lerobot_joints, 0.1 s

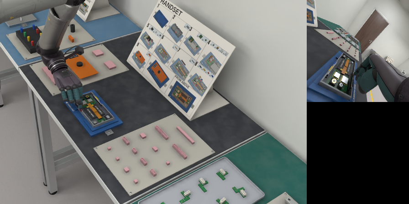R joints -6 92 32 88 95 -96 3, 409 25 40, 0 -45 -89, -1 -89 45, 0, tips 21 44 80, 18 47 124, 6 44 74, -10 40 66, -22 39 60. Torso joints 865. Base. Camera -64 -952 979, 48 59 -64, 81 -58 7
{"j1.pos": -5.5, "j2.pos": 91.6, "j3.pos": 32.1, "j4.pos": 87.9, "j5.pos": 94.5, "j6.pos": -95.9, "j7.pos": 2.6, "grip.pos": 0, "thumb_x.pos": 20.7, "thumb_y.pos": 44.1, "thumb_z.pos": 80.5, "index_x.pos": 17.6, "index_y.pos": 47.3, "index_z.pos": 124.4, "middle_x.pos": 6.3, "middle_y.pos": 43.6, "middle_z.pos": 74.1, "ring_x.pos": -9.6, "ring_y.pos": 39.7, "ring_z.pos": 66.4, "little_x.pos": -22.3, "little_y.pos": 38.6, "little_z.pos": 59.7, "t1.pos": 865.1, "forward.pos": 0.0, "left.pos": 0.0, "turn_left.pos": 0.0}

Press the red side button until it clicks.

{"j1.pos": -6.1, "j2.pos": 93.3, "j3.pos": 31.6, "j4.pos": 86.1, "j5.pos": 94.0, "j6.pos": -95.3, "j7.pos": 2.4, "grip.pos": 0, "thumb_x.pos": 20.7, "thumb_y.pos": 43.7, "thumb_z.pos": 79.8, "index_x.pos": 17.3, "index_y.pos": 47.4, "index_z.pos": 124.3, "middle_x.pos": 6.2, "middle_y.pos": 43.6, "middle_z.pos": 74.1, "ring_x.pos": -9.6, "ring_y.pos": 39.7, "ring_z.pos": 66.3, "little_x.pos": -22.3, "little_y.pos": 39.1, "little_z.pos": 59.4, "t1.pos": 865.1, "forward.pos": 0.0, "left.pos": 0.0, "turn_left.pos": 0.0}
